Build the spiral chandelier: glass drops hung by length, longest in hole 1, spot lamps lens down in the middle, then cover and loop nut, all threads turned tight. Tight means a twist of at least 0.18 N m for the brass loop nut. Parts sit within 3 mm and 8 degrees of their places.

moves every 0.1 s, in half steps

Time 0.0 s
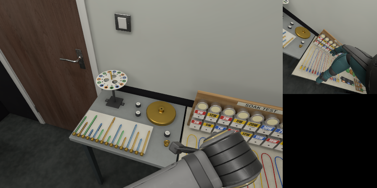C543 R543605304500600500556500583081t513490603i518589604m503590605e463588255

hold
R501494502
R501480502e500482500
R500462500e500464500
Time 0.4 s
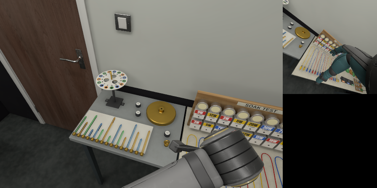C543 R543603304500600500556500583081t513490603i518589604m503590605e463587255

R502446499e503450501
R502440499e505450502
R503442501e503450503
R501452502e500448500
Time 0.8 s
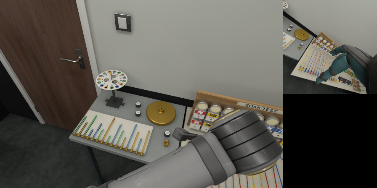C543 R543592304500600500556500583081t513490603i518589604m503590605e464579255

R501468502e494452496
hold
hold
hold
hold
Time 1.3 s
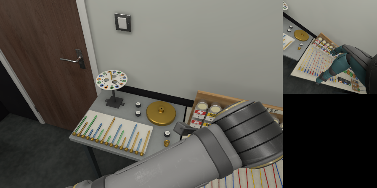C543 R543589304500600500556500583081t513490603i518589604m503590605e463573255

hold
hold
B503505504
B509514512
B517526520
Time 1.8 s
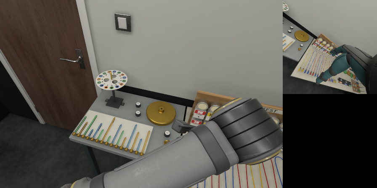C543 R541589307500600500555500583081t513490603i518589604m503590605e462573258

B523536528
B528544535
B531550540
B533554543
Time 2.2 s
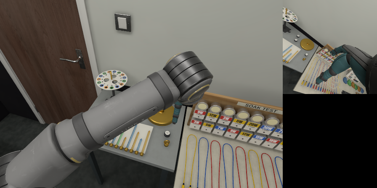C543 R525589337500600500547500588081t513490603i518589604m503590605e451573279

B534555544
B533554543
B530550540
B526543535
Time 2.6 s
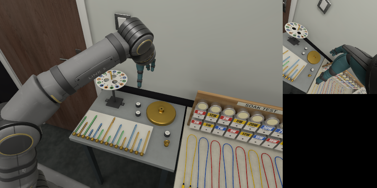C543 R503590368500600500537500593081t513490603i518589604m503590605e434573304

R501498496 B522534528
B516524520
B509513511
hold
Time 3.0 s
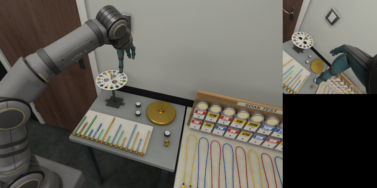C543 R485589387500600500529500596081t513490603i518589604m503590605e424573316

hold
hold
hold
hold
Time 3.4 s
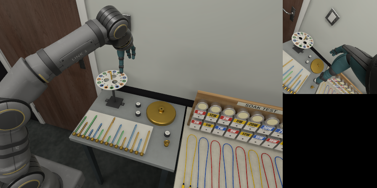C543 R486589387500600500529500596081t513490603i518589604m503590605e424573316

hold
hold
E492502
E468509
E435517
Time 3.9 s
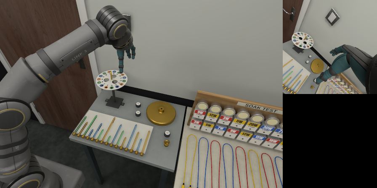C543 R486589387500600500529500596081t513490603i518589604m503590605e424573316

E405525
E389530
E393529
E417523
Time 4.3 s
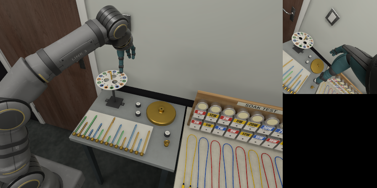C543 R486589387500600500529500596081t513490603i518589604m503590605e424573316

hold
hold
hold
hold
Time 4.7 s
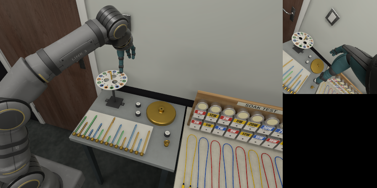C543 R486589387500600500529500596081t513490603i518589604m503590605e424573316

hold
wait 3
Ri499500500m500489500
Ri497500500m500467492
Ri496500500m501453473
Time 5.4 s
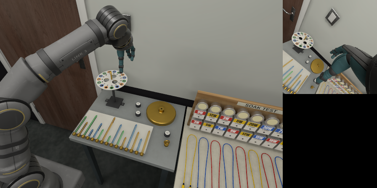C543 R486589387500600500529500596075t513490603i516589604m503566602e424573316

Ri496500500m502461461
Rm502480467
hold
Rm500499493
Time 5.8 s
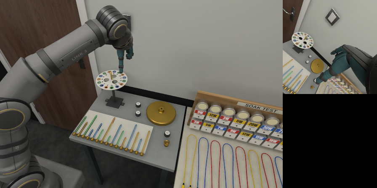C543 R486589387500600500529500596060t513490603i513588604m505536564e424573316

hold
R498504507501500501500t500504501i500495501m500500499
R492518524504498504500t500510501i500490501
R483536546507498510500t500512501i500488500
